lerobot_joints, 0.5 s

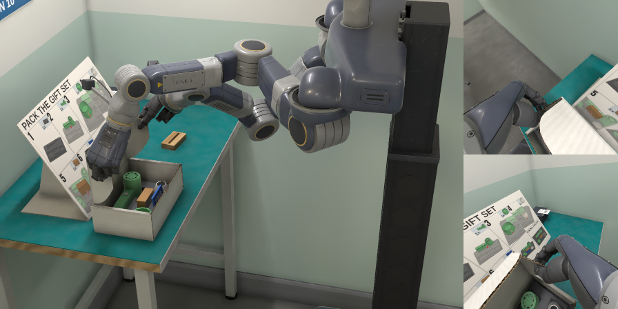R joints -12 47 -36 90 -23 -112 122, 570 -34 190, 63 24 -74, 25 -96 -10, 0, tips 15 39 124, 24 52 125, 7 53 125, -10 42 57, -22 41 51. L joints -47 94 86 85 -94 -70 42, 579 201 191, 17 -36 -92, -29 -91 30, 0, tips 15 -40 124, 24 -54 126, 7 -54 124, -10 -41 57, -21 -41 51. Torso joints 551. Base. Camera -47 1458 1057, 21 -83 -52, -97 -23 -3
{"right_j1.pos": -11.9, "right_j2.pos": 46.8, "right_j3.pos": -35.8, "right_j4.pos": 90.3, "right_j5.pos": -23.2, "right_j6.pos": -112.2, "right_j7.pos": 121.7, "right_grip.pos": 0, "right_thumb_x.pos": 15.0, "right_thumb_y.pos": 39.2, "right_thumb_z.pos": 123.9, "right_index_x.pos": 24.0, "right_index_y.pos": 51.8, "right_index_z.pos": 125.1, "right_middle_x.pos": 6.8, "right_middle_y.pos": 52.7, "right_middle_z.pos": 125.0, "right_ring_x.pos": -10.4, "right_ring_y.pos": 41.8, "right_ring_z.pos": 56.5, "right_little_x.pos": -21.9, "right_little_y.pos": 41.3, "right_little_z.pos": 51.5, "left_j1.pos": -47.2, "left_j2.pos": 94.1, "left_j3.pos": 85.9, "left_j4.pos": 84.9, "left_j5.pos": -94.3, "left_j6.pos": -70.4, "left_j7.pos": 42.0, "left_grip.pos": 0, "left_thumb_x.pos": 15.5, "left_thumb_y.pos": -40.4, "left_thumb_z.pos": 124.3, "left_index_x.pos": 24.2, "left_index_y.pos": -53.9, "left_index_z.pos": 126.2, "left_middle_x.pos": 6.8, "left_middle_y.pos": -54.5, "left_middle_z.pos": 124.2, "left_ring_x.pos": -10.2, "left_ring_y.pos": -40.8, "left_ring_z.pos": 56.8, "left_little_x.pos": -21.4, "left_little_y.pos": -40.8, "left_little_z.pos": 51.4, "t1.pos": 550.7, "forward.pos": 0.0, "left.pos": 0.0, "turn_left.pos": 0.0}

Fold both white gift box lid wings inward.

{"right_j1.pos": -32.8, "right_j2.pos": 42.5, "right_j3.pos": -14.4, "right_j4.pos": 85.1, "right_j5.pos": -44.7, "right_j6.pos": -111.7, "right_j7.pos": 129.5, "right_grip.pos": 0, "right_thumb_x.pos": 18.2, "right_thumb_y.pos": 54.7, "right_thumb_z.pos": 117.6, "right_index_x.pos": 22.2, "right_index_y.pos": 45.2, "right_index_z.pos": 121.8, "right_middle_x.pos": 5.5, "right_middle_y.pos": 43.1, "right_middle_z.pos": 119.8, "right_ring_x.pos": -10.6, "right_ring_y.pos": 42.0, "right_ring_z.pos": 56.4, "right_little_x.pos": -21.8, "right_little_y.pos": 42.1, "right_little_z.pos": 50.6, "left_j1.pos": -52.7, "left_j2.pos": 98.5, "left_j3.pos": 93.1, "left_j4.pos": 96.0, "left_j5.pos": -88.6, "left_j6.pos": -64.1, "left_j7.pos": 53.3, "left_grip.pos": 0, "left_thumb_x.pos": 17.3, "left_thumb_y.pos": -56.9, "left_thumb_z.pos": 117.9, "left_index_x.pos": 21.2, "left_index_y.pos": -41.8, "left_index_z.pos": 121.2, "left_middle_x.pos": 5.7, "left_middle_y.pos": -48.5, "left_middle_z.pos": 121.2, "left_ring_x.pos": -10.3, "left_ring_y.pos": -41.9, "left_ring_z.pos": 56.2, "left_little_x.pos": -21.1, "left_little_y.pos": -40.9, "left_little_z.pos": 51.0, "t1.pos": 550.5, "forward.pos": -0.2, "left.pos": 0.0, "turn_left.pos": 0.0}
